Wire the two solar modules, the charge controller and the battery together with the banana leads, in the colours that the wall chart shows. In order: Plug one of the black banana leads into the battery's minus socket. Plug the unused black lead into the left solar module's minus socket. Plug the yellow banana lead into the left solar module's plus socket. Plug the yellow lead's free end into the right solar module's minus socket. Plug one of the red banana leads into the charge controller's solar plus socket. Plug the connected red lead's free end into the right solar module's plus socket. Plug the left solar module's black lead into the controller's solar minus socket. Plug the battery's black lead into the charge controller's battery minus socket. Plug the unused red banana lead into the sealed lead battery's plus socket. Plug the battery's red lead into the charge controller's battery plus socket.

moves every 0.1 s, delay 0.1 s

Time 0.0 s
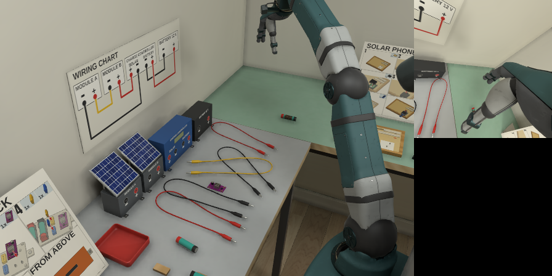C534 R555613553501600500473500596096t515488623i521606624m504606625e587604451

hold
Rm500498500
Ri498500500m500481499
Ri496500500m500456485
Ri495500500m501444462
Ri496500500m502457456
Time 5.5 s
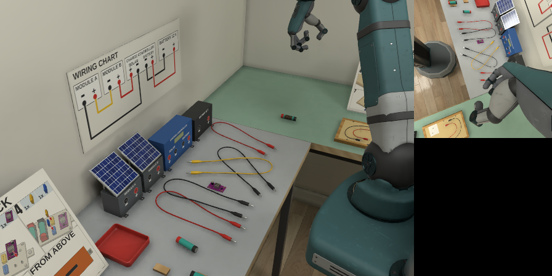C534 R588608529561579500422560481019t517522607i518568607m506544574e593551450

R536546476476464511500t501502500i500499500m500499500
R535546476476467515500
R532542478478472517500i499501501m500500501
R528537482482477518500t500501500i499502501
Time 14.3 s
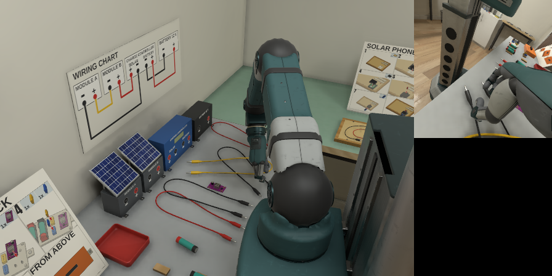C534 R552701488526596491467500405014t517527606i517567608m506544574e546589457

R500500500
hold
R500500500
R503501498500501500500
R507503497500502500500
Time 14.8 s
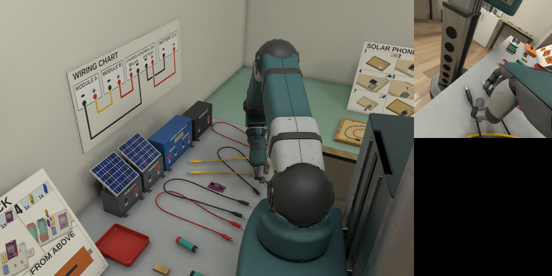C534 R552701488526596491467500405014t517527606i517567608m506544574e546589458

R510506496500503500500
R511509495500503500500
R508510496500502500500
R504510497
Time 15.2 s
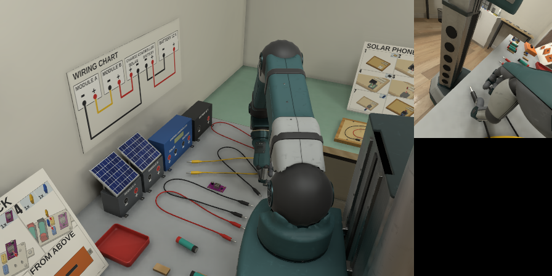C534 R556704486526596490464500407014t517527606i517567608m506544574e549590458

R502508499
R501505500
hold
hold
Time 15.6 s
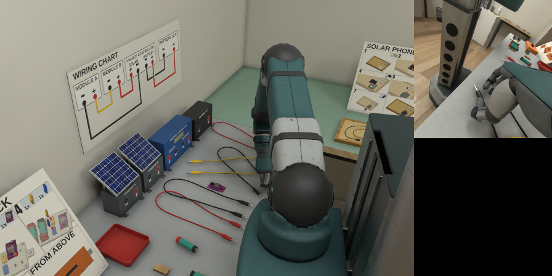C534 R557707486525596490463500407014t517527606i517567608m506544574e550592459

hold
R500501500
R500504500
R500505500
R500506500
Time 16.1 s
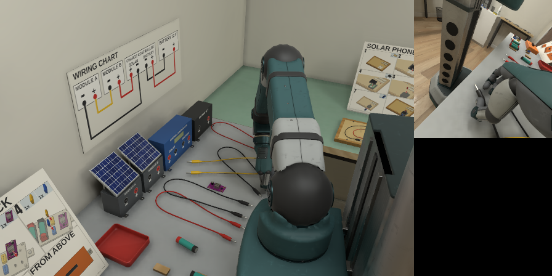C534 R557708486525596490463500407014t517527606i517567608m506544574e549593459

R500506500
R500506500
R500505500
R500500500500500500500
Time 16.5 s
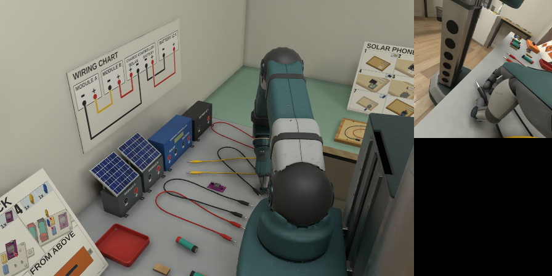C534 R557710486525596490463500407014t517527606i517567607m506544574e549595460

Rt500500501
hold
hold
hold
hold
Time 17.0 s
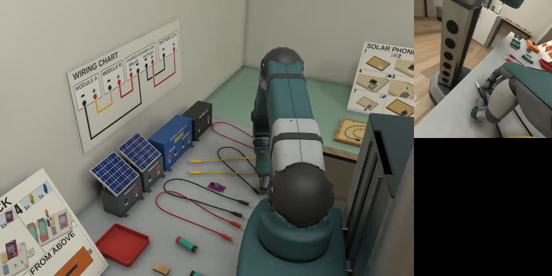C534 R557710486525596490463500407014t517527606i517567608m506544574e549595460

R500500499
R500499499
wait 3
Rt500505500i501495500
hold
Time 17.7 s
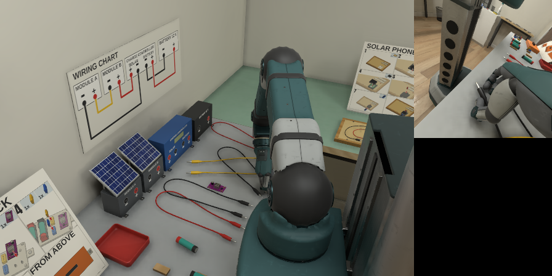C534 R557710486525596490463500407014t517527607i517567608m506544574e549595460

Ri501495500
Ri500495500
Ri500495500
Rt500498500i500495500
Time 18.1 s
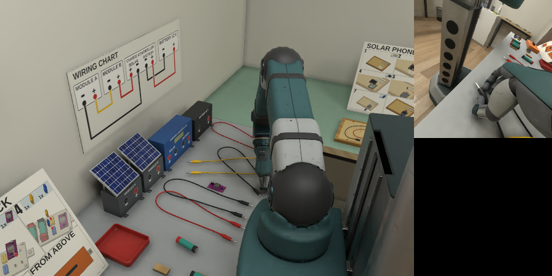C534 R557710486525596490463500407006t517532607i518561608m506544574e549595460

Rt500499499i500499499
Rt501503498i501497498m500500498
Rt501507497i501494496m500500497
Rt501509497i502492496m500500497
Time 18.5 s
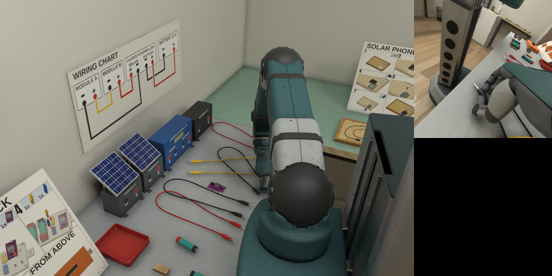C534 R557710486525596490463500407004t518532606i519558607m506544573e549595460

Ri501493497m500500497
Rt500507498i501493498m500500497
Rm500500497
Rm500500497
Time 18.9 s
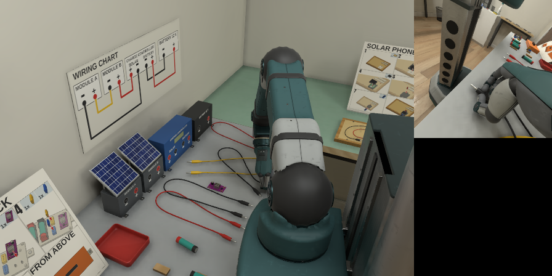C534 R557710486525596490463500407000t517535605i519556607m506544569e549595460

Rt501507497i501492496m500500497
Rt502508497i502492496m500500497
hold
R500499500t502510495i502490494m500501497
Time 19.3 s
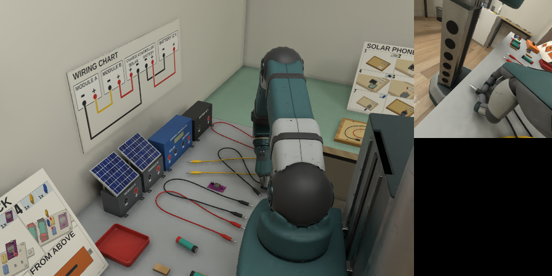C534 R557710486525596490463500407000t517535606i519555608m506544566e549595460

R500497500t502515491i502485490
R499493500t502516491
R499484501501502498500t503516491i503484490
R498475502503506494500t503516491
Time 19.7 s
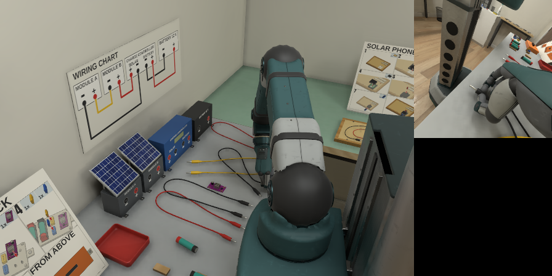C534 R557708486526596490463500407000t517536606i519555608m506545563e549593459

R495469504505513488500
R493468507508520483500
R491468510510525481500
R490469513511528480500
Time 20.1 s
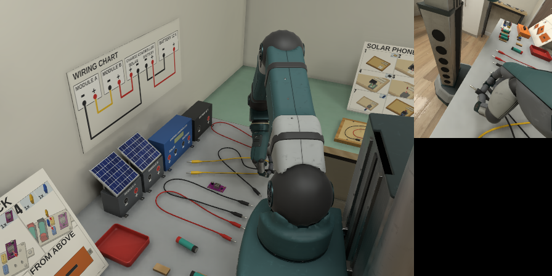C534 R555695488542590491445518419000t517536606i519554608m506545563e547583455

R489475516511531481500
R488481520512532482500
R487486523512533484500
R487490525512534486500
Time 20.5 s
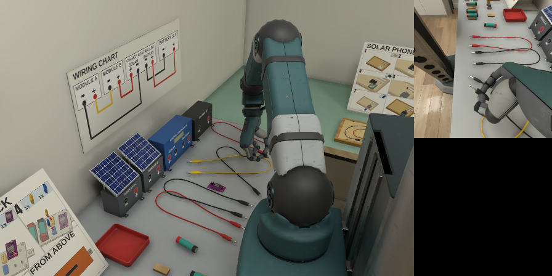C534 R551684495560578482424548455000t517536606i519554608m506545563e544576451

R487494527512534488500
R486496529513535489500
R486497529513535491500
R486497529512536493500
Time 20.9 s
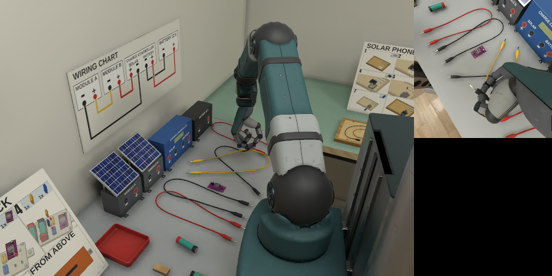C534 R544681506559572464424565506000t517536606i519554608m506545563e542578452

R487499530512536494500
R487500530512536496500
R487500530512536497500
R486501529512537499500
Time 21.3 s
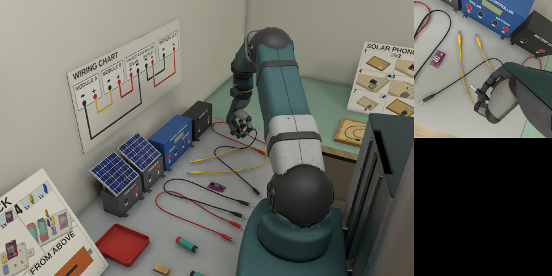C534 R537681519542575449446566553000t517536606i519554608m506545563e541581454

R486502529512537500500
R486503529512537502500
R486505528512537504500
R486507528512536505500
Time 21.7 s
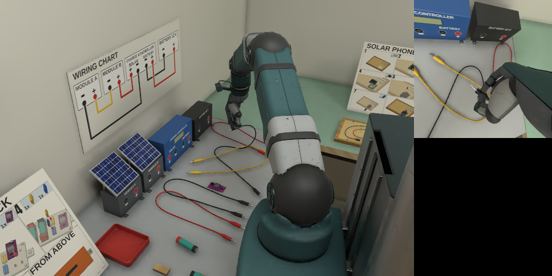C534 R530682531511584448484554583000t517536606i519554608m506545563e540584455

R485511528512536507500
R484517527511535508500
R482525525510533510500
R481530523510530510500
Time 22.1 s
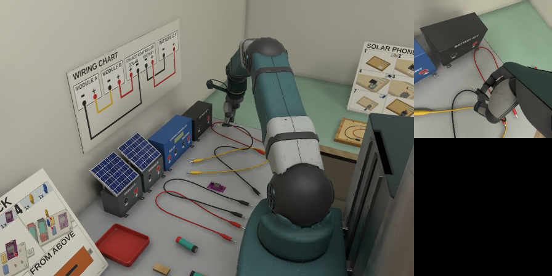C534 R522688543478591464525541588000t518536606i519554608m506545563e539588457

R483529519508523509500
R486524514506515507500
R489516508
R493508504
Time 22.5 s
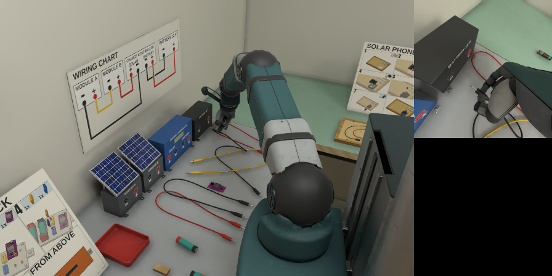C534 R514699552459590482546537581000t518536606i519554608m506545563e536596460

R496503502
hold
hold
hold
R499500501501499500500
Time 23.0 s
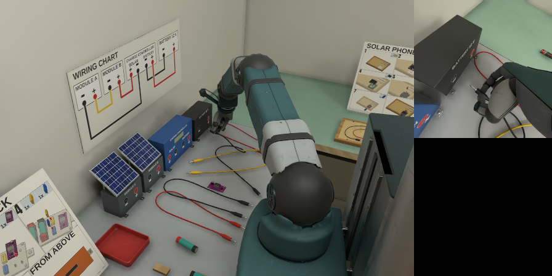C534 R513700552459590483546536581000t518536606i519554608m506545563e535599460

R497500502502498500500
R495500502503496499500
R495499503503496499500
R495499503503496499500
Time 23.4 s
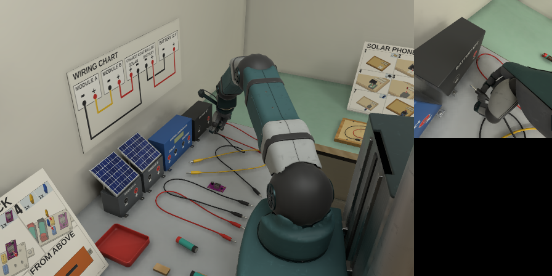C534 R511700553461590484543533584000t518536606i519554608m506545563e535599460

R495500503503496499500
R495500503504496499500
R495500503504496499500
R495500503503496499500
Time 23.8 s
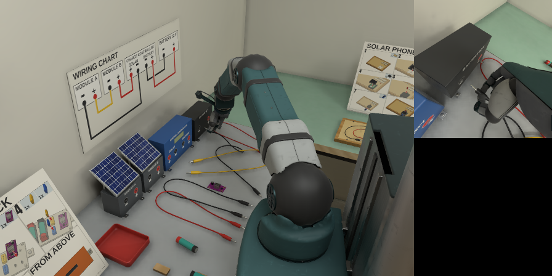C534 R509700555463592486538529588000t518536606i519554608m506545563e534599460

R495500503503496499500
R495500503504496499500
R495500503503497499500t503516491i503484488
R494500502501498500500
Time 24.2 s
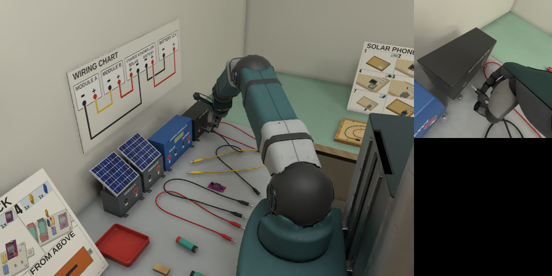C534 R507700556465593489533524591000t518536606i519554608m506545563e533600460

R494500502
R495500502500499500500
R495500502
R495500503
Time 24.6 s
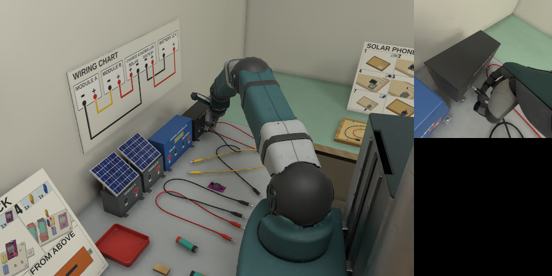C534 R505700557465593488531523592000t518536606i519554608m506545563e532601460

R494499503
R495499503501499500500
R500500500500500500500
R501499499500500500500
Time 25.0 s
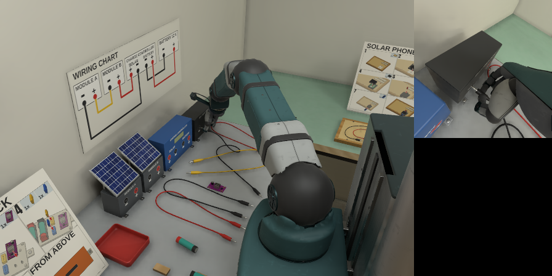C534 R505701558465593488531523592000t516536606i519554608m506545563e531602460

hold
hold
hold
hold
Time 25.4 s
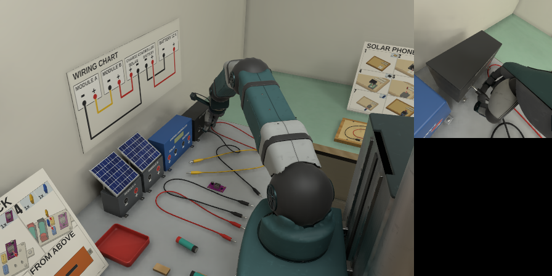C534 R505700557465593488531523592000t517536606i519554608m506545563e531602460

hold
R502499499
R505499498500501500500
R508499497
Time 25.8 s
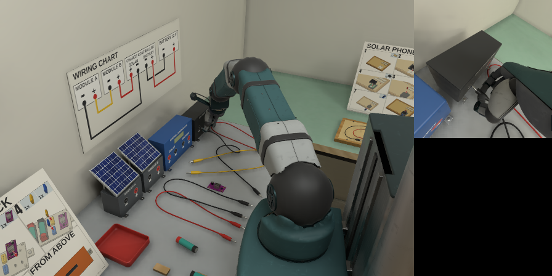C534 R505700557465593488531523592000t518536606i519554608m506545563e532601460

R509500496500501500500
hold
hold
hold
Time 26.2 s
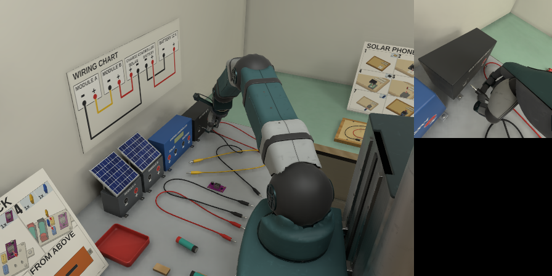C534 R508700556465593489533523592000t518536606i519554608m506545563e533599460

hold
hold
hold
hold
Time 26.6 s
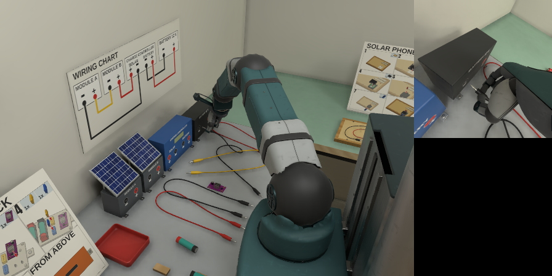C534 R508700556465593489533523592000t518536606i519554607m506545563e533599460

hold
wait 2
R499500500
R497500501501499500500
R495500502502498499500
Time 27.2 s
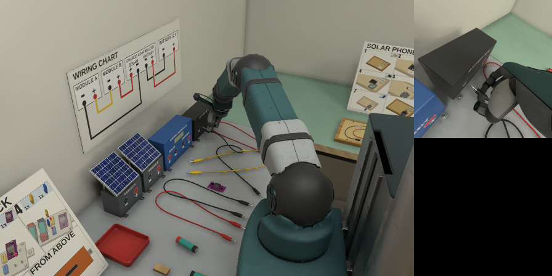C534 R508700556465593489533523592000t518536606i519554607m506545563e533599460

R494500503502497499500t504517491i503485489
R494500503
R495500502
R495500502
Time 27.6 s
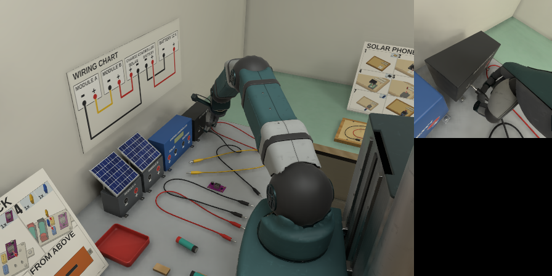C534 R505700557466594490530521593000t519536606i519554607m506545563e532600460

R495500503500499500500
R500500500500500500500
hold
hold
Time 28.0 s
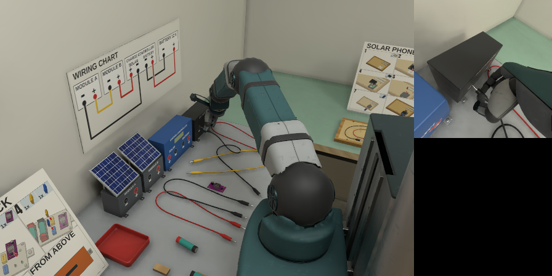C534 R505700557466593490530521593000t519536606i519554607m506545563e532601460

hold
hold
hold
hold
R500499501
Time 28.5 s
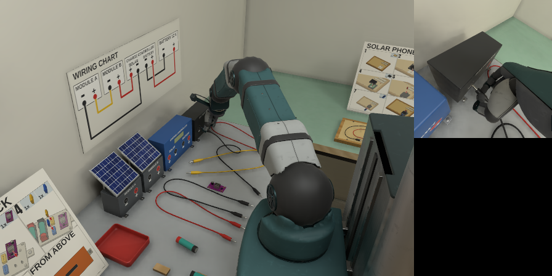C534 R505700557466593490530521593000t520536607i519554607m506545563e532601460

R499499501
hold
R499500501
hold
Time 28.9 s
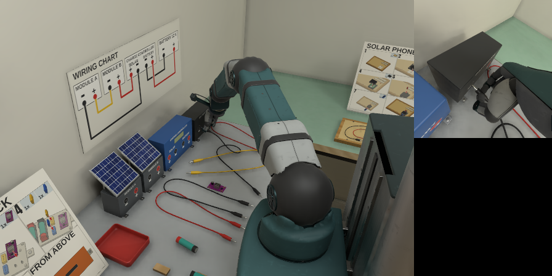C534 R505700557466593490530521593000t519536607i519554607m506545563e532601460

R500500500
hold
R501499500
R502499500
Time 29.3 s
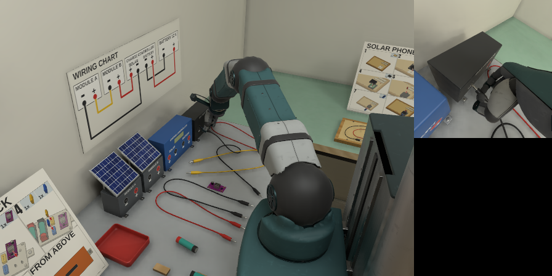C534 R505700557466593490530521593000t520536607i519554607m506545563e532601460

R501499500
R500499501
R498499501
R498500501
